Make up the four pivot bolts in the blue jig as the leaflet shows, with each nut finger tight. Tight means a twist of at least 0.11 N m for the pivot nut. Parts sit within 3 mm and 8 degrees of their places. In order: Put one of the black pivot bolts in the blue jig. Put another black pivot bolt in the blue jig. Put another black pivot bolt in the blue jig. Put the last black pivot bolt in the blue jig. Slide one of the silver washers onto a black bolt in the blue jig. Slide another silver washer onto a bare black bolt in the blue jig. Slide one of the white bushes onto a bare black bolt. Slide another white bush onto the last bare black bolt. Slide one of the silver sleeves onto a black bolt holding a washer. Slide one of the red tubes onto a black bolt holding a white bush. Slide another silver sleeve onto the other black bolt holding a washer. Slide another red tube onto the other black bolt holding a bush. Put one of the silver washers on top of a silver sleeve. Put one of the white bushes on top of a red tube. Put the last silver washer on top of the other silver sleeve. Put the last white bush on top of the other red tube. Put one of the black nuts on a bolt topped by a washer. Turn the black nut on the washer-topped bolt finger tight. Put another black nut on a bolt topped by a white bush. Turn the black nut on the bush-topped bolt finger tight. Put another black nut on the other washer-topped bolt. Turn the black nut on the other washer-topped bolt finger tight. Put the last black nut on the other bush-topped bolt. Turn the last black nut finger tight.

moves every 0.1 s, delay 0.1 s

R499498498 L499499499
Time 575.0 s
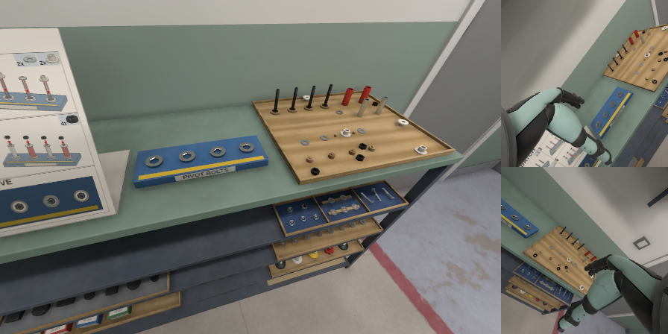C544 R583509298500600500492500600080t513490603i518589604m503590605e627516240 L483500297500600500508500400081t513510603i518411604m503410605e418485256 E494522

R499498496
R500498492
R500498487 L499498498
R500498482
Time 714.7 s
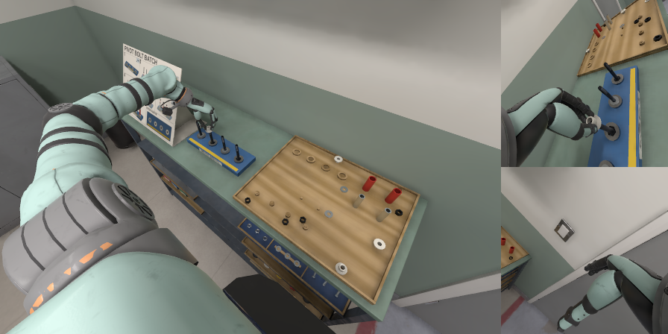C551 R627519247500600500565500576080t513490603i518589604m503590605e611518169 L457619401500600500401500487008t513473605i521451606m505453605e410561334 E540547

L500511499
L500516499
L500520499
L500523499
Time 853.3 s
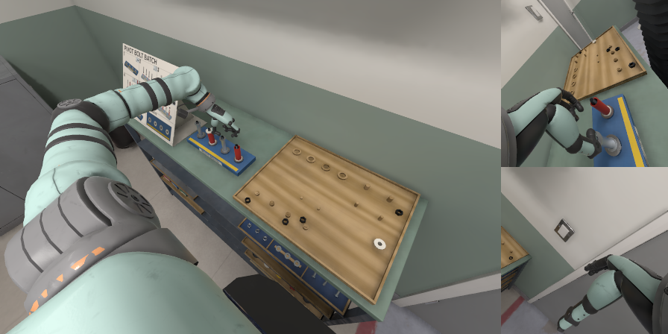C551 R627519247500600500565500576080t513490603i518589604m503590605e611518169 L478617383498600496402499521023t514485590i514436591m505463562e412558336 E540547

L540493466500499499500
L540494466501498499500
L540495466500498499500
L540496466500498499500
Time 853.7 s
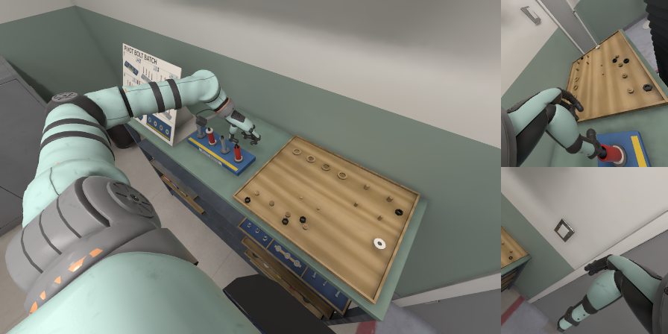C551 R627519247500600500565500576080t513490603i518589604m503590605e611518169 L495614368498600497402498518023t514485590i514436591m505463562e414558338 E540547

L540497466
L539498467500499499500
L539499466500498499500
L539500466500498499500
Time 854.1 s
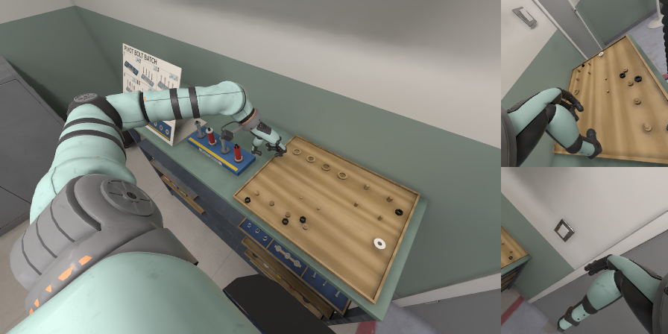C551 R627519247500600500565500576080t513490603i518589604m503590605e611518169 L513614353498600497401499515023t514485590i514436591m505463562e423563342 E540547

L539500467501498499500
L539501467
L539501467500498499500
L539502466500498499500
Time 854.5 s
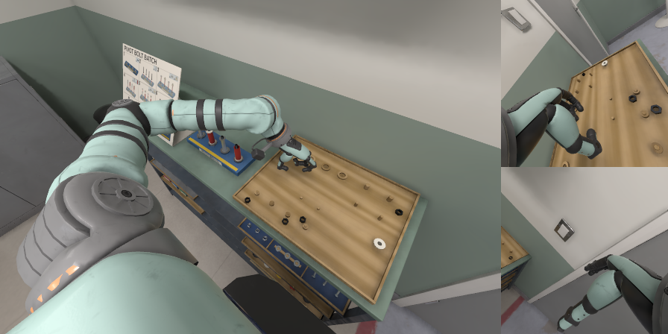C551 R627519247500600500565500576080t513490603i518589604m503590605e611518169 L531615339499600498401499513023t514485590i514436591m505463562e438570346 E540547

L538503467501498499500
L538504467
L538505467501499499500
L538506467501498499500
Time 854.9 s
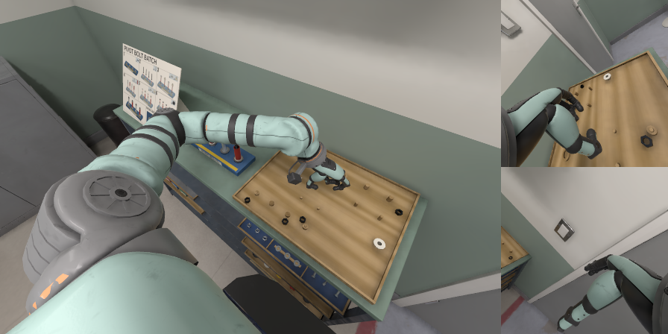C551 R627519247500600500565500576080t513490603i518589604m503590605e611518169 L548617324499600499401499510023t514485590i514436591m505463562e457578346 E540547

L538507467500498499500
L538509468500498499500
L537512469
L534515470501498499500
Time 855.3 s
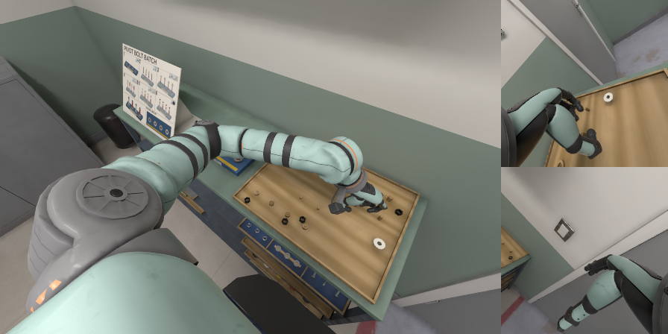C551 R627519247500600500565500576080t513490603i518589604m503590605e610518169 L566622309500600499400500507023t514485590i514436591m505463562e478585341 E540547

L528518475
L521519482
L511517490500499499500
L502513497
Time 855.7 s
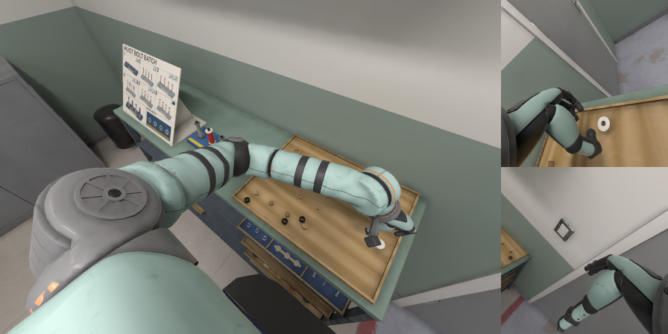C551 R627519247500600500565500576080t513490603i518589604m503590605e610518170 L577630299500600500400500506023t514485590i514436591m505463562e488590333 E540547

hold
L498501500500500500500
L499499500
hold
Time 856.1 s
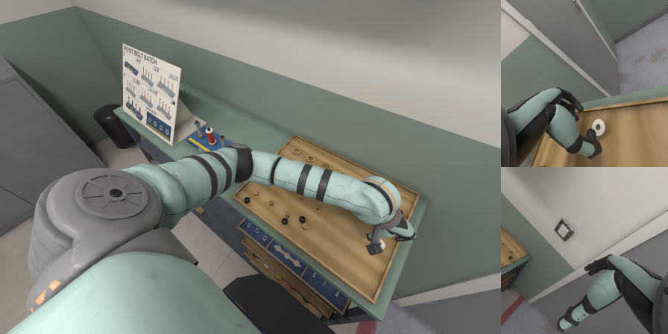C551 R627519247500600500565500576080t513490603i518589604m503590605e611518169 L578633299500600500400500505023t514485590i514436591m505463562e488591332 E540547

hold
hold
L498499501
L497499501
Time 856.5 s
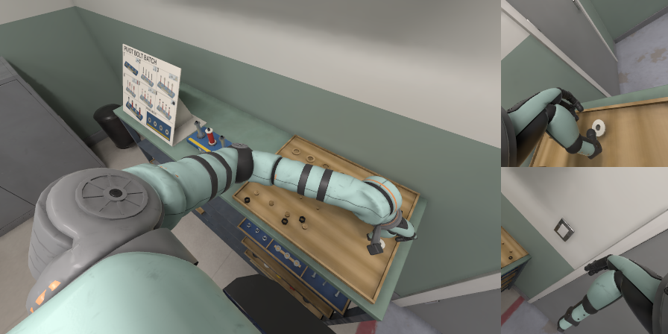C551 R627519247500600500565500576080t513490603i518589604m503590605e610518169 L578633299500600500400500505023t514485590i514436591m505463562e488591332 E540547

hold
hold
hold
L499498500
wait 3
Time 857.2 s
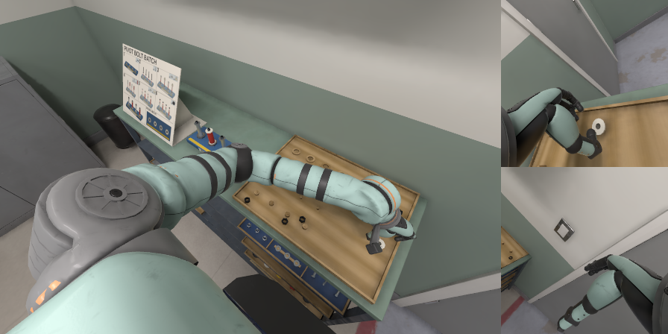C551 R627519247500600500565500576080t513490603i518589604m503590605e610518169 L578633299500600500400500505023t514485590i514436591m505463562e487591332 E540547

hold
L499503501
L499507502
L499512501
L499516500
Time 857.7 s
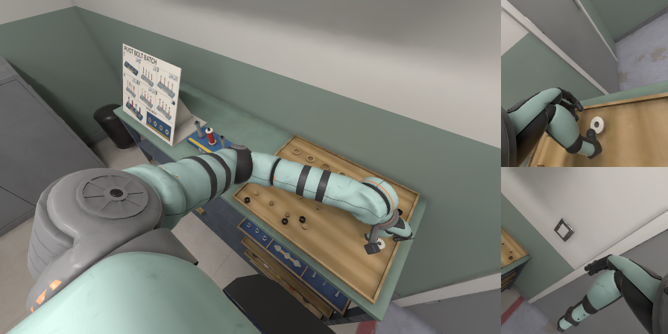C551 R627519247500600500565500576080t513490603i518589604m503590605e610518169 L578636300500600500400500505023t514485590i514436591m505463562e487593331 E540547

L499515500
L499511500
L498507500
L498504500
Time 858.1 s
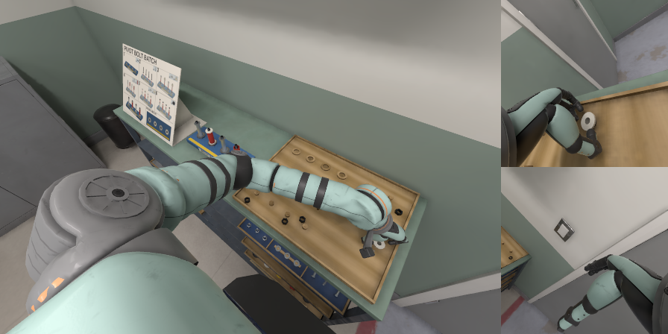C551 R627519247500600500565500576080t513490603i518589604m503590605e610518169 L578642300500600500400500505023t514485590i514436591m505463562e486595330 E540547

hold
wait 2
Lt500495500i500505500
hold
Li500505500
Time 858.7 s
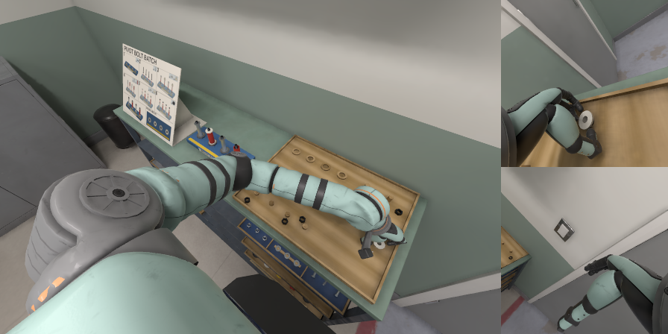C551 R627519247500600500565500576080t513490603i518589604m503590605e610518169 L578643300500600500400500505020t514484590i514438591m505463562e486595330 E540547

Li500505500
Lt500498500i500505500
Li501505500
Lt500501500i500501500
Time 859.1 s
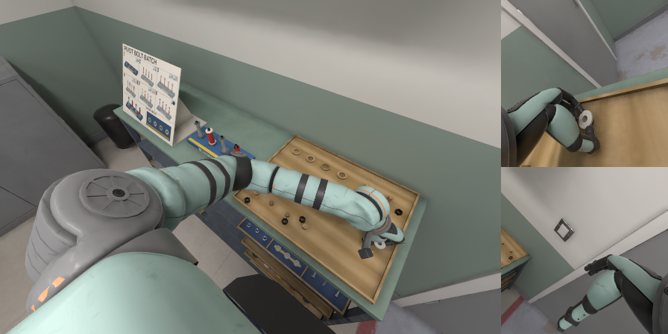C551 R627519247500600500565500576080t513490603i518589604m503590605e610518169 L578643300500600500400500505014t514480591i514444592m505463562e486595330 E540547

Lt500500499i500501499m500500499
Lm500500497
Lt501497499i501503499
Lm500500497
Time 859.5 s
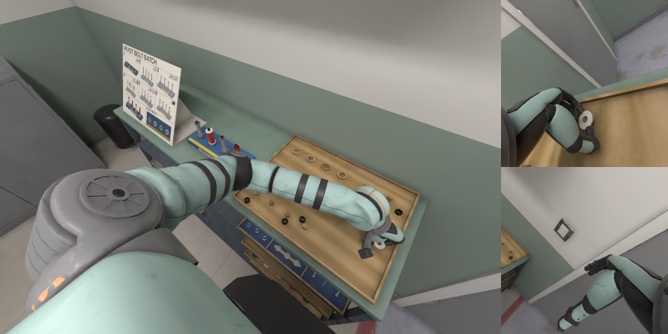C551 R627519247500600500565500576080t513490603i518589604m503590605e610518169 L578643300500600500400500505015t514481590i514444591m505463560e486595330 E540547

hold
hold
Li500503499m500501499
hold
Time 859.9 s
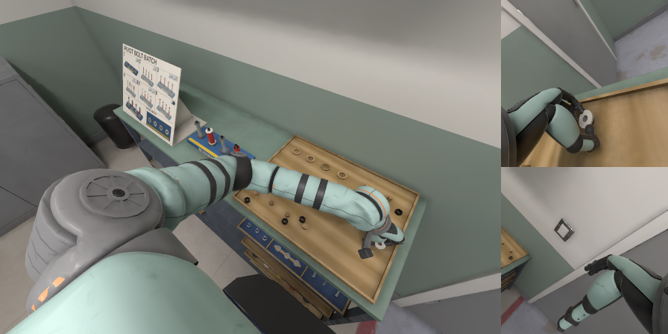C551 R627519247500600500565500576080t513490603i518589604m503590605e610518169 L578643300500600500400500505013t514479590i515444592m505463558e486595330 E540547

hold
Li500502499
Lm500501499
hold
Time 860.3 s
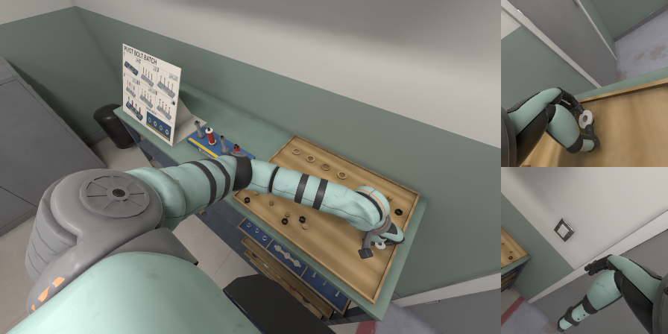C551 R627519247500600500565500576080t513490603i518589604m503590605e610518169 L578643300500600500400500505012t514479590i514444591m505464557e486595330 E540547

hold
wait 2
L499495500
L498490500
L494485504
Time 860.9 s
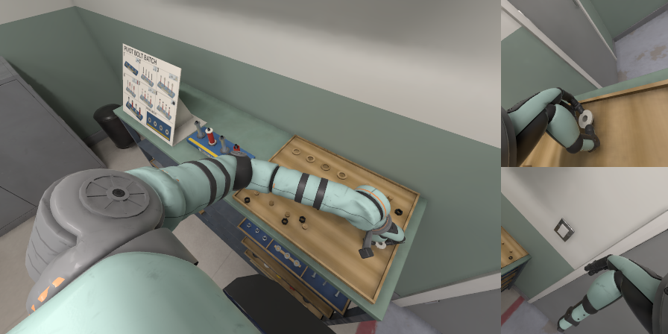C551 R627519247500600500565500576080t513490603i518589604m503590605e610518169 L578641300500600500400500505012t514479590i514444591m505465556e486595330 E540547

L488482509
L480480514
L473479520
L467479525
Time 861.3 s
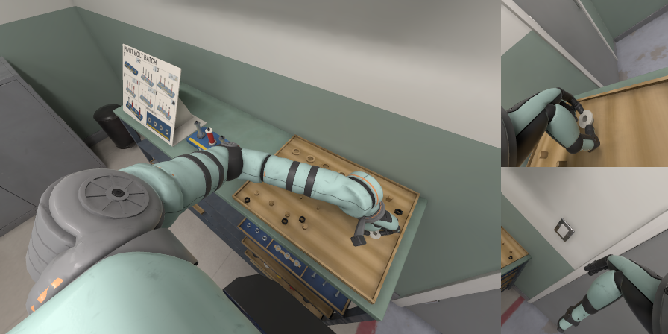C551 R627519247500600500565500576080t513490603i518589604m503590605e610518169 L570633306500600500400500505012t514479590i514444591m505465556e478590337 E540547

L464480528
L462481530
L462482531
L462484530
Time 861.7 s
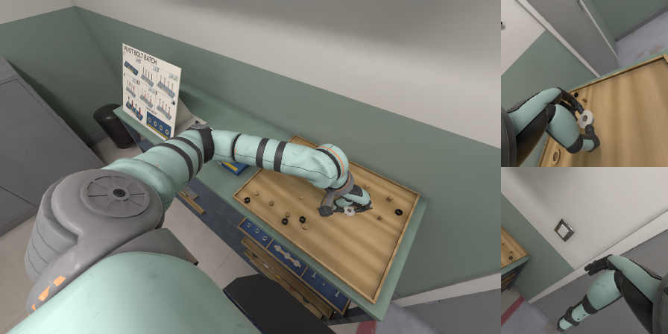C551 R627519247500600500565500576080t513490603i518589604m503590605e611518169 L554624319501600500400501505012t514479590i514444591m505465556e461582345 E540547

L461485530
L461485531
L461486531
L461486531
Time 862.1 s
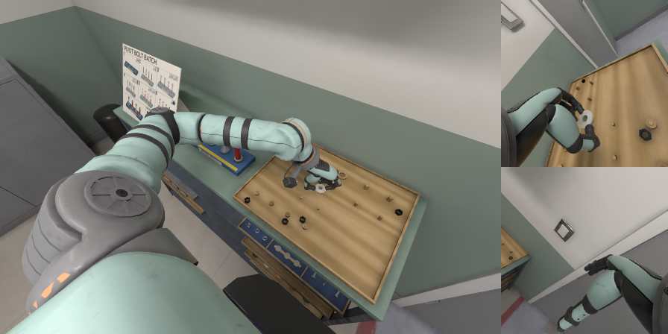C551 R627519247500600500565500576080t513490603i518589604m503590605e611518169 L537618333500600500400500505012t514479590i514444591m505465556e442572347 E540547

L461487532e461477494
L461488531
L461489531
L461490531
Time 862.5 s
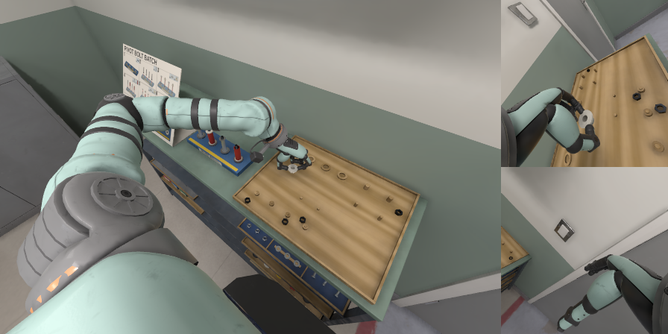C551 R627519247500600500565500576080t513490603i518589604m503590605e611518169 L520614348500600500400500505012t514479590i514444591m505465556e425561344 E540547

L461491531
L461492531
L461493531
L460496531
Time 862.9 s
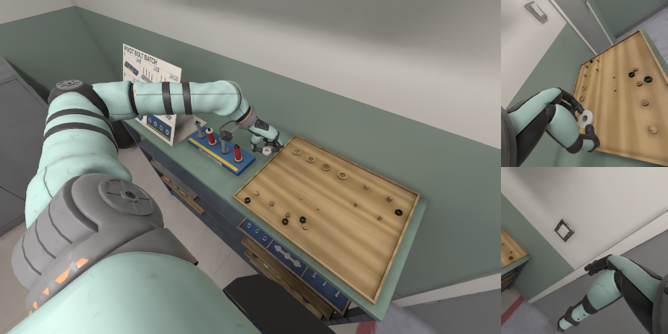C551 R627519247500600500565500576080t513490603i518589604m503590605e611518169 L503610362500600500400501505012t514479590i514444591m505465556e414551338 E540547

L461498530
L464501528
L469505524
L476510518
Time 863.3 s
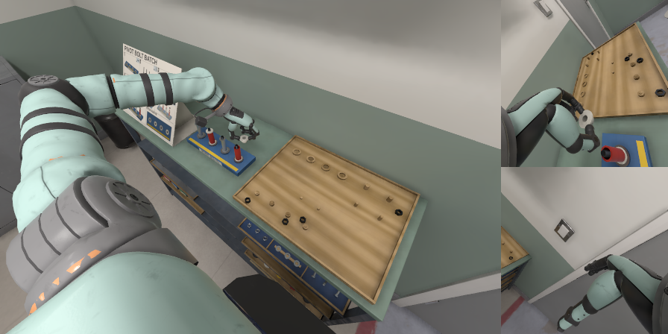C551 R627519247500600500565500576080t513490603i518589604m503590605e611518169 L488611375501600499400501505012t514479590i514444591m505465556e410548335 E540547

L484513512
L492511506
L497507501
L499503499
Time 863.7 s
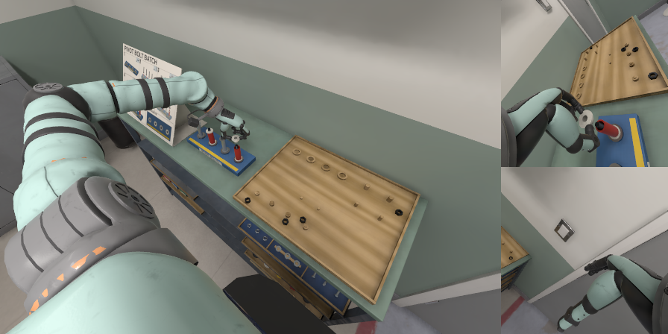C551 R627519247500600500565500576080t513490603i518589604m503590605e611518169 L483617379500600499400500505012t514479590i514444591m505465556e410552334 E540547

L500500498501500500500
hold
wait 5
L500498498
hold
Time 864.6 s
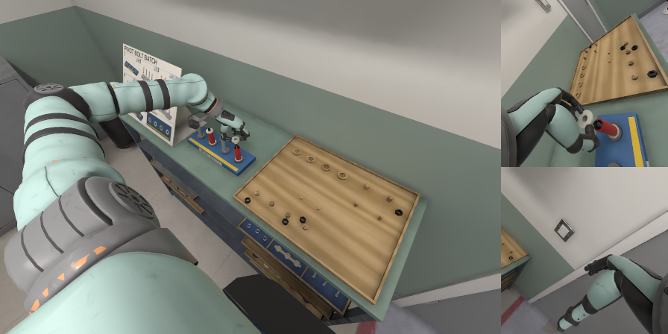C551 R627519247500600500565500576080t513490603i518589604m503590605e611518169 L483617378500600500400500505012t514479590i514444591m505465556e410552334 E540547

hold
hold
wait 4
L499503500
L499506500
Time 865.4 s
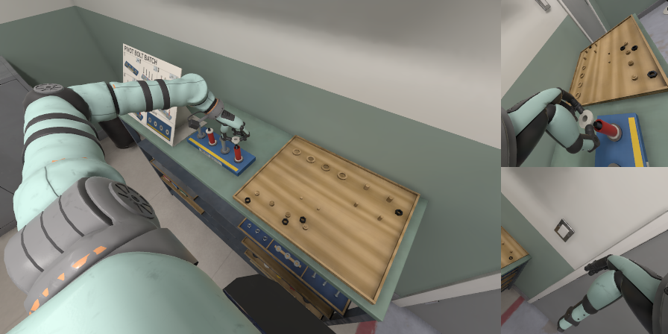C551 R627519247500600500565500576080t513490603i518589604m503590605e611518169 L483618379500600500400500505012t514479590i514444591m505465556e410552335 E540547

L499505499
L499504499
L500503499
L500502499
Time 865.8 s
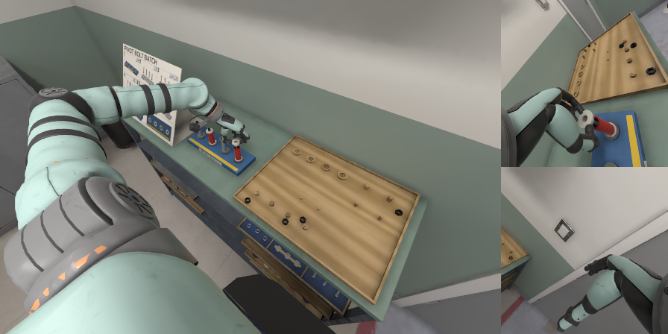C551 R627519247500600500565500576080t513490603i518589604m503590605e611518169 L483621378500600500400500505012t514479590i514444591m505465556e410554335 E540547

L500502499
L499502499
hold
hold
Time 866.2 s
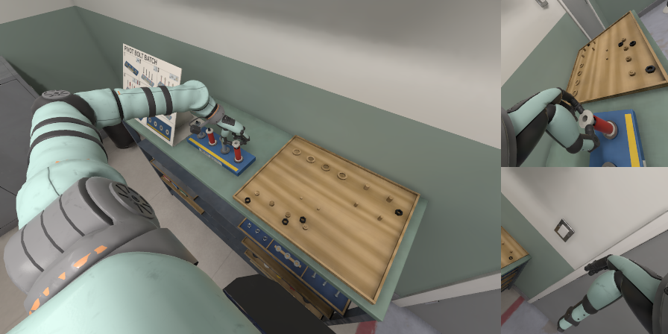C551 R627519247500600500565500576080t513490603i518589604m503590605e611518169 L483622379500600500400500505012t514479590i514444591m505465556e410555335 E540547

hold
L500500499
L501501499
L500501499
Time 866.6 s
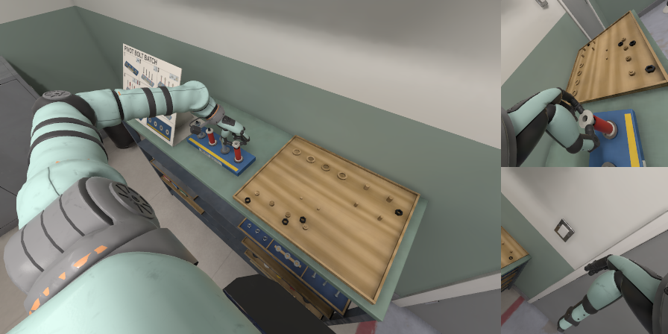C551 R627519247500600500565500576080t513490603i518589604m503590605e611518169 L483623379500600500400500505012t514479590i514444591m505465556e410555335 E540547

L500501499
L500501499
L499501499
L499501499
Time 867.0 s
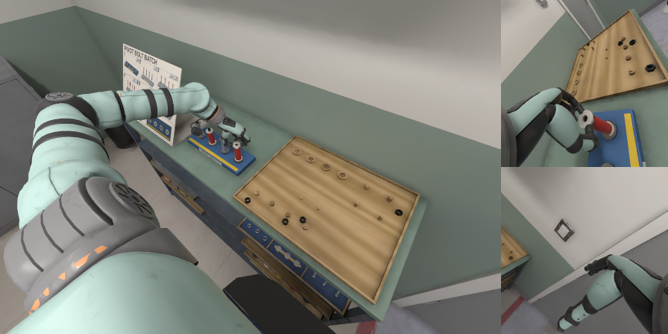C551 R627519247500600500565500576080t513490603i518589604m503590605e611518169 L483624378500600500400500505012t514479590i514444591m505465556e410556335 E540547

hold
L500499499
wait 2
Li500502499m500500499
Li500501500m500500499
Lt500501500i500499500m500500501
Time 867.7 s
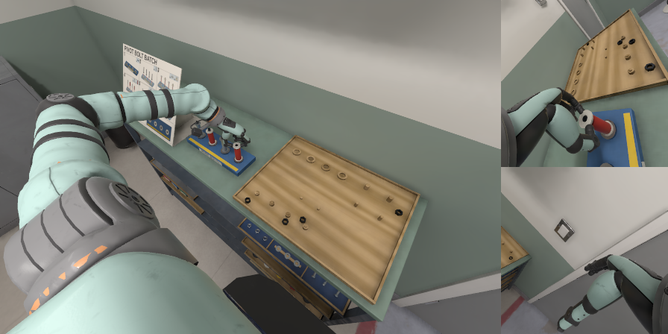C551 R627519247500600500565500576080t513490603i518589604m503590605e611518169 L483624378500600500400500505012t514479590i514444591m505465556e410557335 E540547

Lt500502500i500499500m500500501
Lt500503500i500498499
Lt500503501i500497500
Lt499504500i499496500
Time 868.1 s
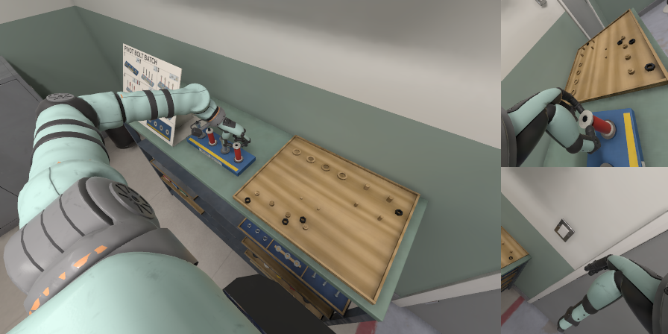C551 R627519247500600500565500576080t513490603i518589604m503590605e611518169 L483624378500600500400500505016t514482590i514441591m505465557e410557335 E540547

Lt499502500i499496500m500500502
Lm500499504
Lm500499505
hold
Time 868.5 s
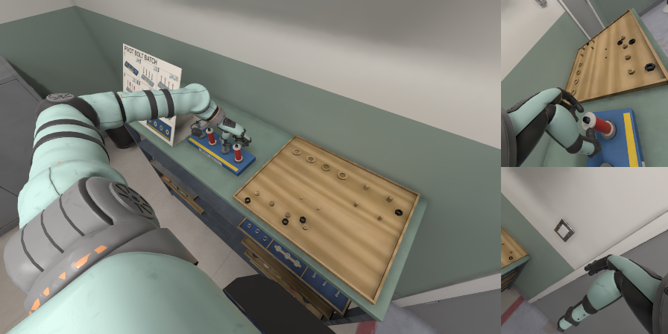C551 R627519247500600500565500576080t513490603i518589604m503590605e611518169 L483624378500600500400500505020t514484590i514438591m505464560e410557335 E540547

hold
L500493499t500498500
L501487497500499500500i500502500m500500499
L509487487500496500500m500500501
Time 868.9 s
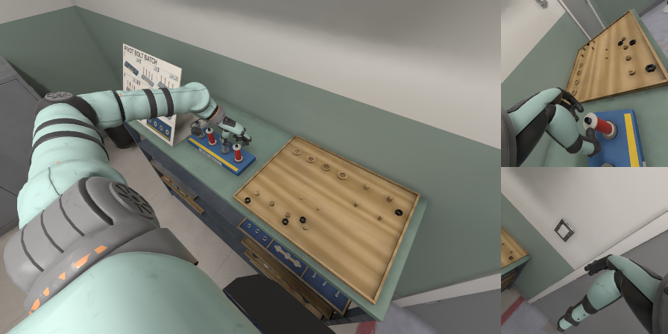C551 R627519247500600500565500576080t513490603i518589604m503590605e611518169 L484622378500600500400500504019t514483590i514438591m505464562e410555335 E540547

L518490476500493500500i500501500
L525493468500492500500t500498500i500502500m500500499
L529496464500491500500t500500501i500501500m500499500
L530499462500490499500t500499500i500502500m500500499
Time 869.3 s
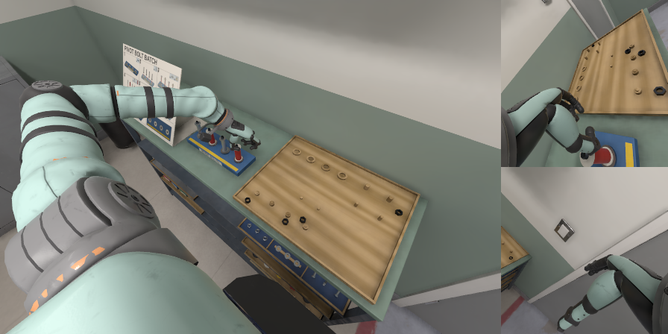C551 R627519247500600500565500576080t513490603i518589604m503590605e611518169 L494619365499600501400499492017t514481590i514440591m505464561e410549335 E540547

L529501462499490499500m500500501
L529502462499490500500t500498500i500502500
L529503463500490500500t500499500i500500501
L529505464500490499500
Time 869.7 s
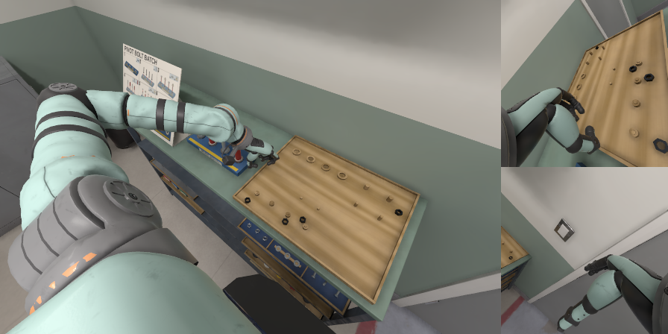C551 R627519247500600500565500576080t513490603i518589604m503590605e611518169 L507621348499600500403499477015t514480591i514442591m505464562e414556338 E540547

L529505464500490499500i500499500
L529506463500490500500
L529508464500489500500
L529510465500489499500
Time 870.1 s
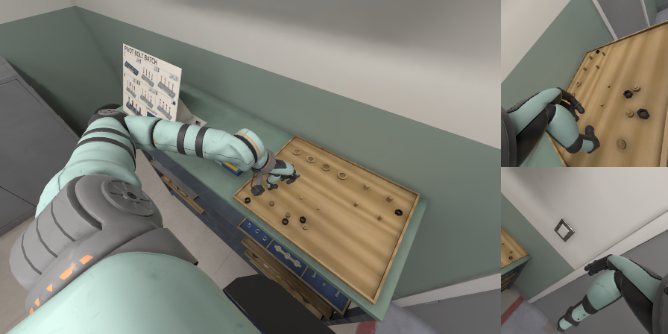C551 R627519247500600500565500576080t513490603i518589604m503590605e611518169 L520624332500600500408500462015t514480590i514441591m505464562e426575341 E540547

L527513466500490499500
L522515470500492500500
L516516477500493500500
L509514487500495500500
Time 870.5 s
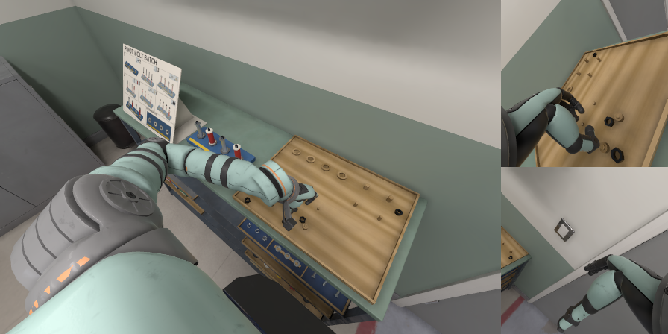C551 R627519247500600500565500576080t513490603i518589604m503590605e611518169 L530631320500600500414500450015t514480590i514441591m505464562e441592337 E540547

L503510495
L499505498500499500500
L498501500
hold
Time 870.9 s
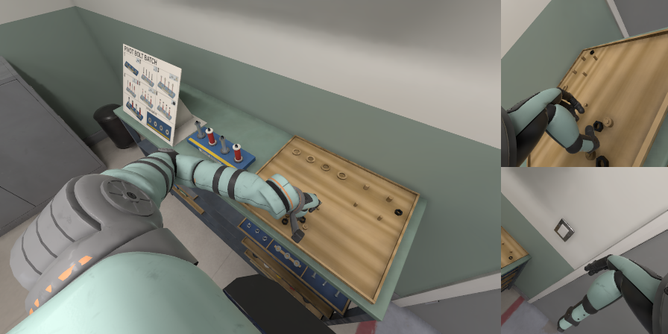C551 R627519247500600500565500576080t513490603i518589604m503590605e611518169 L531635318500600500415500447015t514480590i514441591m505464562e442595335 E540547

hold
hold
hold
hold
hold
L499499500
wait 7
L499500500501497500500
L499503501501494500500
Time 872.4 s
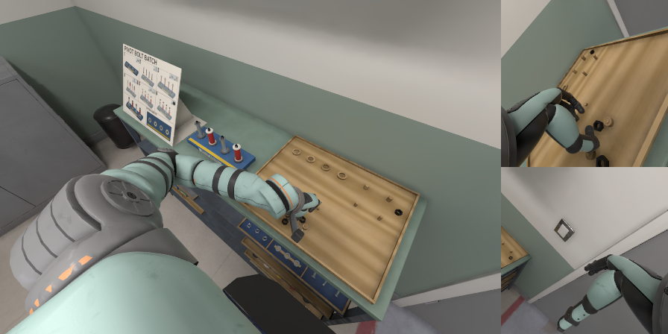C551 R627519247500600500565500576080t513490603i518589604m503590605e611518169 L531635319500600500415500447015t514480590i514441591m505464562e443596335 E540547

L499509501500493500500
L500514501500492500500
L499515501
L499514500
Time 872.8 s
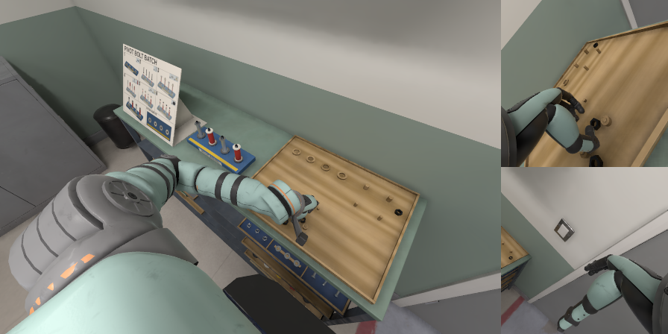C551 R627519247500600500565500576080t513490603i518589604m503590605e611518169 L532640319500600500421500438015t514480590i514441591m505464562e443600332 E540547

L499510500
L499505500
L499501499
L499499499500499499500
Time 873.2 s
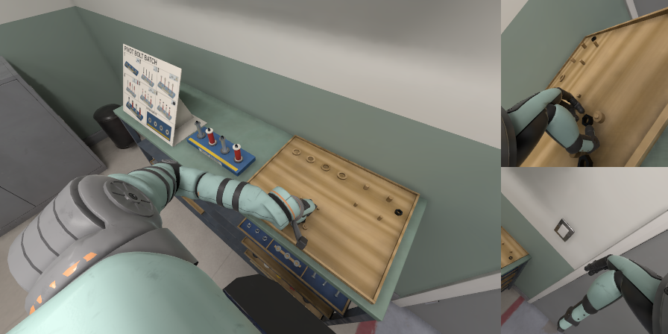C551 R627519247500600500565500576080t513490603i518589604m503590605e611518169 L531644319500600500421500438015t514480590i514441591m505464562e443601331 E540547

hold
L499498500500500500500
hold
hold
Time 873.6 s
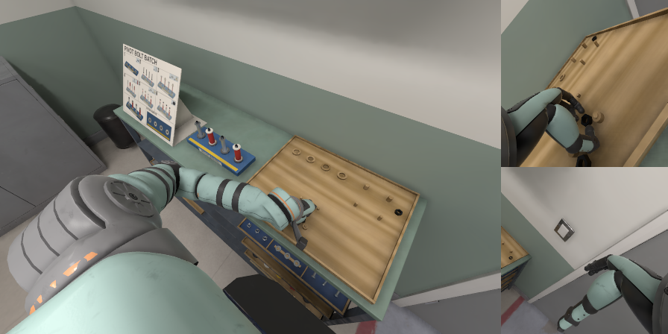C551 R627519247500600500565500576080t513490603i518589604m503590605e611518169 L531644319500600500422500438015t514480590i514441591m505464562e442601330 E540547

Lt501497500i500503500
L499499499t501495500i500505500
hold
Li501505500
Li500505500
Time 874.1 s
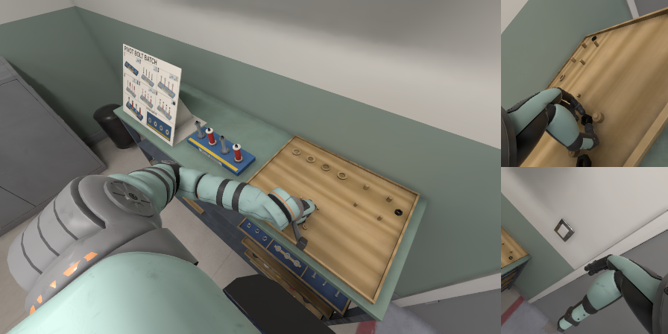C551 R627519247500600500565500576080t513490603i518589604m503590605e611518169 L531644319500600500422500438009t514476590i514445592m505464562e442601330 E540547

Lt500499500i501505500
Lt500501500i500501500
Lt500500499i500501499m500500499
Lt500498498i500502498m500500497
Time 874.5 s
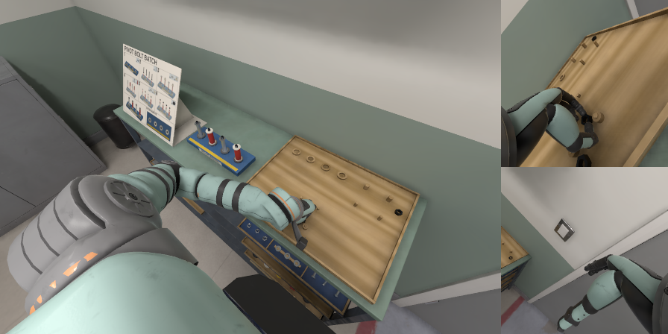C551 R627519247500600500565500576080t513490603i518589604m503590605e611518169 L531644319500600500422500438007t514476591i515448592m505464562e442601330 E540547

hold
Lt501496499i501504499m500500497
Lm500500497
hold
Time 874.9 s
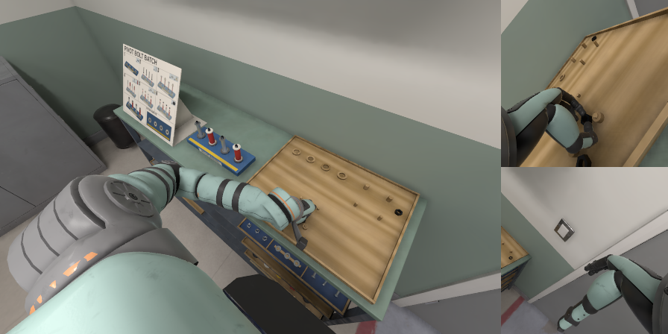C551 R627519247500600500565500576080t513490603i518589604m503590605e611518169 L531644319500600500422500438006t515475590i515449591m505463559e442601330 E540547

L499498500m500500497
L499495500i500504498
L498491501e501495505
L494485506500497500500m500499498e497492507
